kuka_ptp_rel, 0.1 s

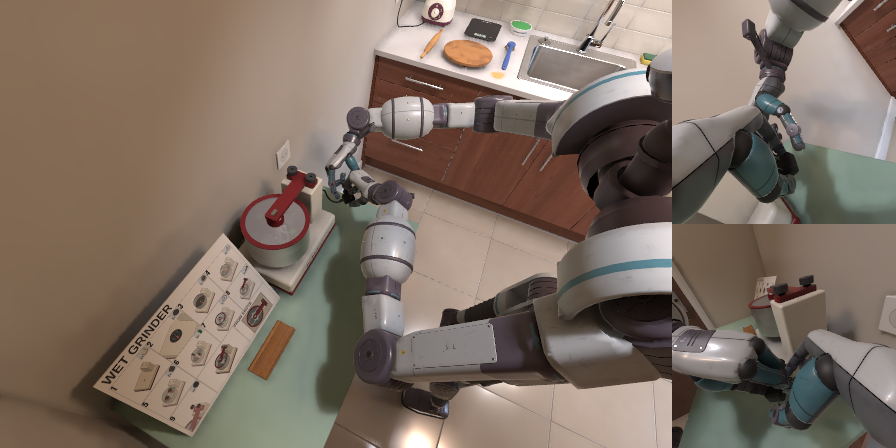R joints 39 52 -40 82 114 -69 -28, 582 -274 118, -49 50 -71, 72 70 0, 34, tips 21 20 153, 21 97 155, 9 54 90. L joints 48 11 -76 102 -8 -63 43, 568 -258 114, 41 -4 -91, -69 64 -34, 18, tips 21 -29 153, 23 -80 155, 9 -56 78. Torso joints 552. Base. Camera 384 512 1030, 16 -56 -81, -94 -34 4

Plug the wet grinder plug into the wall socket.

R: PTP_REL {A1 0.13, A2 -0.33, A3 -0.01, A4 -0.73, A5 0.58, A6 -0.69, A7 0.06}
L: PTP_REL {A1 -0.16, A2 0.24, A3 -0.01, A4 0.12, A5 -0.41, A6 0.63, A7 0.21}
L: GRIP(2.9)
